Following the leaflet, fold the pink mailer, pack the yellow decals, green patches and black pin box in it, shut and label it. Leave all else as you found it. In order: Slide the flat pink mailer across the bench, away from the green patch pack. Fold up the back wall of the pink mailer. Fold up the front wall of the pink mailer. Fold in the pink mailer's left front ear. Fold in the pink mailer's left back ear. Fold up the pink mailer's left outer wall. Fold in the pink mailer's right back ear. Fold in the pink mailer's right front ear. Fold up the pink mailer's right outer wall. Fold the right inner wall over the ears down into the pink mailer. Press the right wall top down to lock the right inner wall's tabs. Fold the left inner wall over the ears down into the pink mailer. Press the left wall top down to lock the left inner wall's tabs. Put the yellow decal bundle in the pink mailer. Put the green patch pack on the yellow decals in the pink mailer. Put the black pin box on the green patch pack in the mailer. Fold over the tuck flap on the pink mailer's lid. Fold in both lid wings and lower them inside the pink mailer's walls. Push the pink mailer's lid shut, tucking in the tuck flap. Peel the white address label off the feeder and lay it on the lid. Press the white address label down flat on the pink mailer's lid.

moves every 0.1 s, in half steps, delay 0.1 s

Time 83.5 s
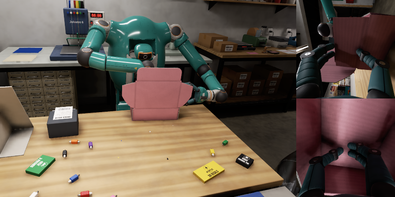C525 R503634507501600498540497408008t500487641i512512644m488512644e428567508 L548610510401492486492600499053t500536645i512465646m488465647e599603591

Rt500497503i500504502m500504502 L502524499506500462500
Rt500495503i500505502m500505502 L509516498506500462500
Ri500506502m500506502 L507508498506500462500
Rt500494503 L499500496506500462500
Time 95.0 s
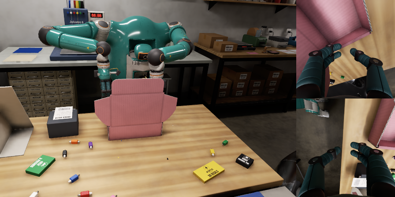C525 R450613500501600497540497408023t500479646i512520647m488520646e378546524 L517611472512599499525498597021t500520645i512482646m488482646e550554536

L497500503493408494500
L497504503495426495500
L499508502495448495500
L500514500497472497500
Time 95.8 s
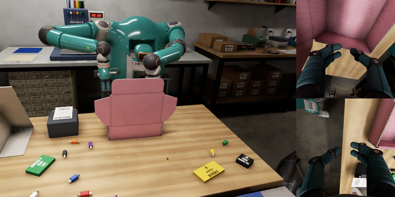C525 R450612500501600497540497408023t500479646i512520647m488520646e378546524 L516616473517598505457503590021t500520645i512482646m488482646e541556536

L502526499
L502528499t500501501
Lm500501500
Lt500497500i500503500m500504499
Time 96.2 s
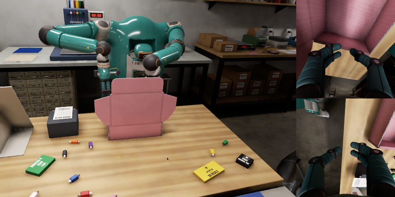C525 R450613501501600497540497408023t500479646i512520647m488520646e378546524 L516616473517599504457503590020t500519644i512481646m488482646e540556536

Lt500494499i500506499m500507498
Lt500491498i500508499m500507498
Lt500492498
R502496494 Lt500495499i500505499m500501499
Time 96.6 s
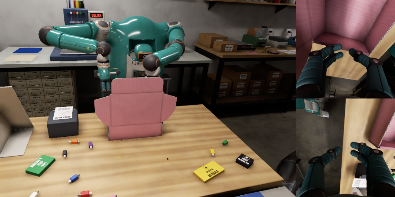C525 R450613501501600498540497408023t500479646i512520647m488520646e379547524 L515617474516599505457502590011t500515642i512485645m488488645e540556536

R502494492 Lt500507504i500494502m500493502
R500494492 Lt500509505i500493502
Lt500510506
Lt500510506i500495502m500497501
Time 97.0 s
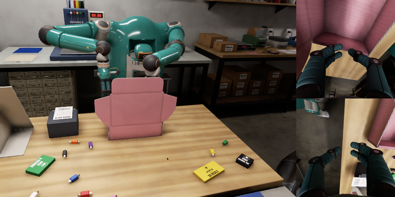C525 R450612500501600497540497408023t500479646i512520647m488520646e379546524 L515617473516599505457502590014t500515643i512485645m488483646e540556536

R501500496 Lt500511505i500495501
Lt500512505i500495501
L505526497t500513505i500495502
L505532497t500514505i500494502
L504534499t500514505
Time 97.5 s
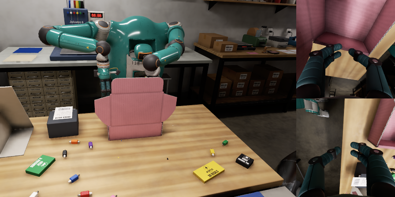C525 R450612500501600497540497408023t500479646i512520647m488520646e379546524 L515616473516599505458502591016t500516644i512483646m488481647e540556536

Lt500515506
Lt500516506i500493502
Lt500517506
Lt500518506
R496488493 L506518500t500519506i500493502
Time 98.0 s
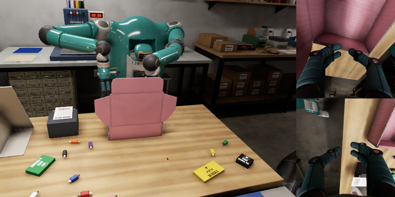C525 R450612500501600497540497408023t500479646i512520647m488520646e379546524 L515616473516599505458502591016t500516644i512482646m488481647e539556536

R489470489 L508494502t500521506i500492502
R485462488 L515480506498502499500t500526505i500488502m500496500e538490498
R486464490500500500500 L527474509498508499500t500520502i500494500e549488501
R491478495 L539478510498510499500t500497498i500501499
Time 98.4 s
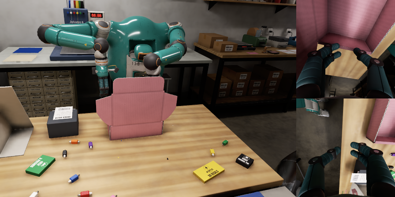C525 R448608499501600498540497408023t500479646i512520647m488520646e377543525 L516615473517598505458502591032t500529649i512477648m488481647e544555536

L545498510502512501500t500488497i500502499m500497500
L550504507502514501500t500488497i500501499m500496500
L551504510502514501500t500493498m500498500
L551504511502514501500t500500499i500497500m500495500
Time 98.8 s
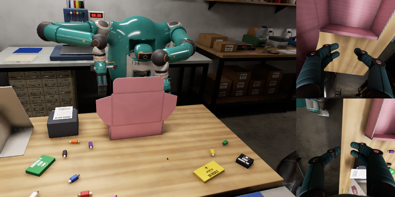C525 R447604498501600497540497408023t500479646i512520647m488520646e376542526 L526612475517598503467503594036t500529647i512475647m488476647e556555537

L551506510502514501500t500499499i500499500m500499500
L551506510500516500500t500505500i500495500m500494500
L551504510500516500500t500501500i500499500m500499500
R500502500 L551504510502514501500t500507500i500493500m500493500
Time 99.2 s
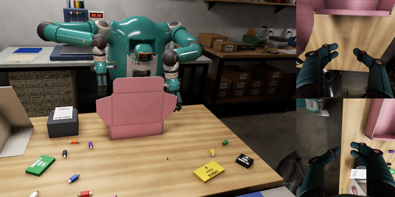C525 R447604498501600497540497408023t500479646i512520647m488520646e376542526 L537612478517599501477503597038t500528646i512473647m488473647e568557540

L551504510502514501500t500502500i500499500m500499500
L551506510502514501500t500507500i500493500m500493500
L551504510502514501500t500501500i500499500m500499500e545496518
L553504510502514501500t500507500i500492500m500492500e544494520
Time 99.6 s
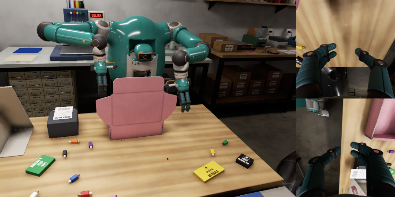C525 R447604498501600497540497408023t500479646i512520647m488520646e376542526 L549612479517599499488503599047t500533646i512469647m488469647e578557543

L553504510500514500500t500501500i500499500m500499500
L551504510500516500500t500508500i500492500m500492500
L551504510502516501500t500501500i500499500m500499500
L551504510502514501500t500508500i500492500m500492500
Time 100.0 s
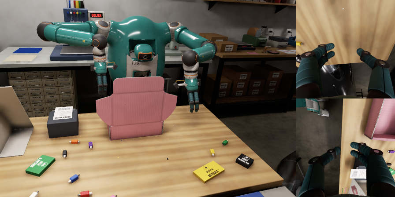C525 R447604498501600497540497408023t500479646i512520647m488520646e376542526 L558612481516599498497503600056t500537646i512464647m488464647e587557548

L551504510500514500500t500501500i500499500m500499500
L553502510500514500500t500508500i500492500m500492500
L553502510502514501500t500501500i500499500m500499500
L553504510502514501500t500508500i500491500m500492500
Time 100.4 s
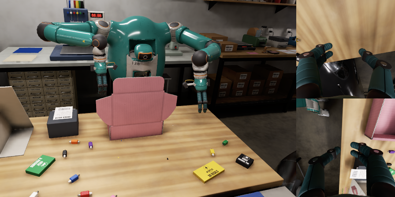C525 R447604498501600498540497408023t500479646i512520647m488520646e376542526 L571613484516599496510503599067t500543646i512459647m488459647e595557553

L552504508500514500500t500502500i500498500m500498500
L552502508500514500500t500508500i500491500m500492500
L553502510500514500500t500503500i500499500m500498500
L553502510500516500500t500508499i500492499m500492499
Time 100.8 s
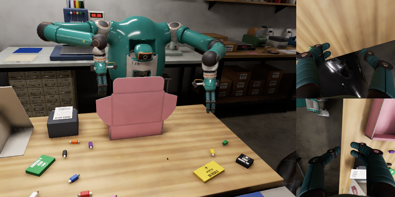C525 R447604498501600498540497408023t500479646i512520647m488520646e376542526 L582613485515599495521502598079t500549646i512453647m488453647e601556558

L551502510502516501500t500503499i500499499m500499499
L551502510502514501500t500507500i500492500m500492500
L551502510500514500500t500503500i500499500m500499500
L553502510500514500500t500506500i500493500m500493500
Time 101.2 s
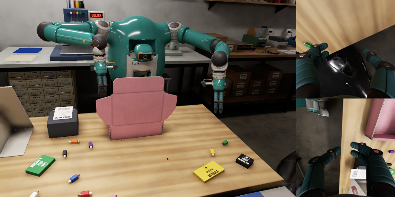C525 R447604498501600498540497408023t500479646i512520647m488520646e376542526 L594613488514599494532502595090t500555645i512448646m488448647e606556563

L553502510500514500500t500503500i500499500m500499500e517490521
L551502510500514500500t500506500i500492500m500492500e516490519
L553502510500514500500t500503500i500497500m500497500
L553506512502514501500t500505500i500493500m500492500
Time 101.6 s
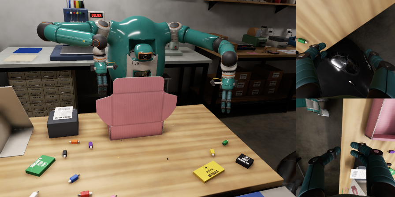C525 R447604498501600497540497408023t500479646i512520647m488520646e376542526 L605613489513599492542502591101t500561646i512442647m488443647e610554568

L551500510500514500500i500498500m500497500
L549500509500514500500t500506500i500492500m500492500
L549502509500514500500t500504500i500497500m500497500
L544502507500512500500t500506500i500492500m500493500
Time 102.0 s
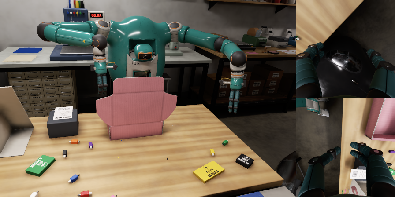C525 R447604498501600498540497408023t500479646i512520647m488520646e376542526 L616614492511599491551502586113t500566646i512436647m488436647e612554572

L538500506500510500500t500503500i500498500m500498500
L528500505500508500500t500505500i500493500m500494500
L518502503500506500500t500504500i500496500
L510502501
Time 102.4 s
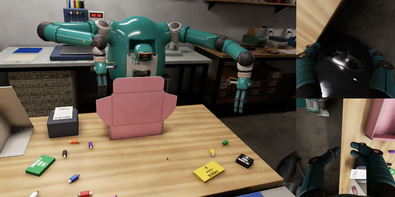C525 R447604498501600498540497408023t500479646i512520647m488520646e376542526 L624614493510599490558503581125t500572645i512429647m488429647e614554573

Lm500499500
hold
hold
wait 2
R499502502
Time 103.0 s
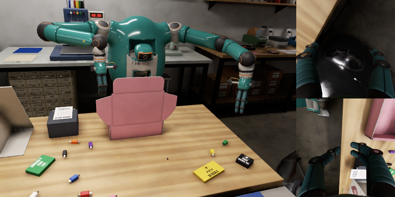C525 R447604498501600498540497408023t500479646i512520647m488520646e376542526 L625614493510599490559503581126t500575645i512426647m488426647e614554573

R499504504
hold
hold
hold
B502499498
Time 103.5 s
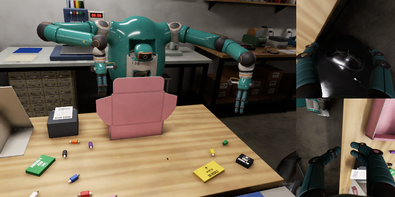C525 R447605498501600498540497408023t500479646i512520647m488520646e376542526 L625614493510599490559503581126t500575645i512426647m488426647e614554573

B510496491
L500500500 B521491479
B534485467
B545480456
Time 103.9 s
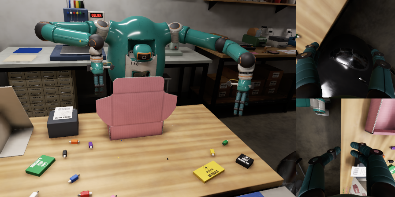C525 R442604494501600497536497407023t500479646i512520647m488520646e373542525 L620614482509599489562503578126t500575645i512426647m488426647e612554566

L497502493502500498500 B552476449
B555474445
B556473445
B554475447
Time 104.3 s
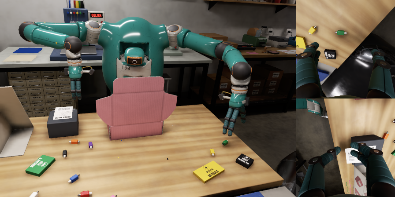C525 R419605477500600497521497402023t500479646i512520647m488520646e358542519 L594614438508599489574502568126t500575645i512426647m488426647e600554524

B549477452
B540481459
B530486469
B518492482
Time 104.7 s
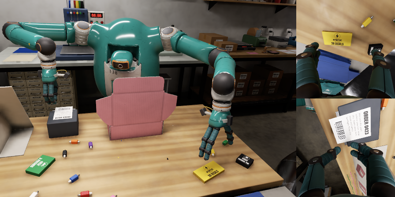C525 R400605466500600498509498400023t500479646i512520647m488520646e342542516 L568615405507599488581501558126t500575645i512426647m488426647e582554486

hold
hold
hold
hold
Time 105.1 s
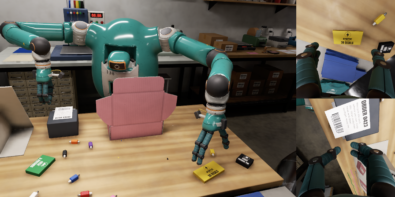C525 R395605465500600497505497400023t500479646i512520647m488520646e338542515 L561614399506599487583502555126t500575645i512426647m488426647e577554478

hold
hold
hold
hold
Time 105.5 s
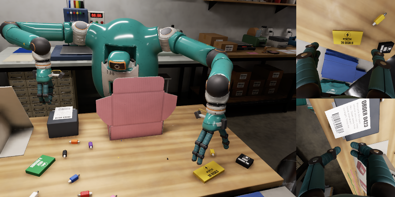C525 R395605465500600498505498400023t500479646i512520647m488520646e338542516 L561614399506599487583502555126t500575645i512426647m488426647e577554478

hold
hold
L502520500500498500500
L504542502
L506564503500496500500
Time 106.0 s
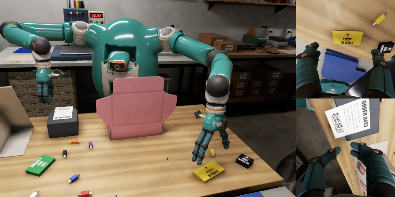C525 R395605465500600497505497400023t500479646i512520647m488520646e338542515 L561615399506599487583502556126t500575645i512426647m488426647e577554478

L508572501500496500500
L506564499
L502548500
L500534500
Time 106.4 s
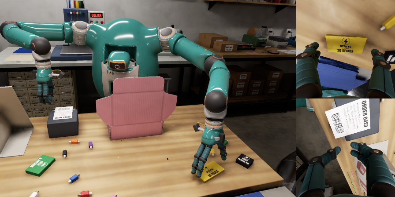C525 R395605465500600498505498400023t500479646i512520647m488520646e338542515 L562629399506599488582502558126t500575645i512426647m488426647e576561478

L500524500
L500512500
hold
hold
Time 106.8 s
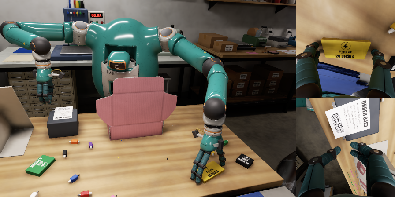C525 R395605465500600497505497400023t500479646i512520647m488520646e338542516 L562635399506599487582502558126t500575645i512426647m488426647e575564478

L500504500
L500508500
Lt500499500
hold
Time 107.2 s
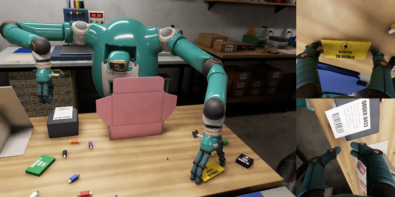C525 R395605465500600497505497400023t500479646i512520647m488520646e338542515 L562635399507599487582502558126t500576645i512426647m488426647e574564478

hold
L500504500
L500502500t500494501i500505500m500504500
Lt500493501m500505500
L500502500i500505500
L500502500t500494501i500506501m500504500
Lt500494501i500506501m500504500
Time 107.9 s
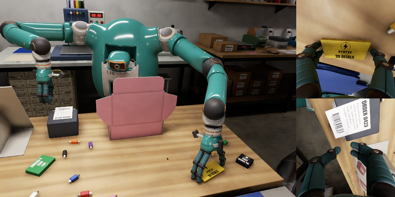C525 R395605465500600498505498400023t500479646i512520647m488520646e338542515 L562635399507599488582502558123t500572645i512430646m488432647e574564478

Lt500494501i500506501m500504500
Li500506500m500503499
Lt500495500i500506500m500503499
Li500506500m500504499
Lt500495501i500507501m500505500
Lt500495501i500507501m500506500
Lt500494501i500507501m500506501
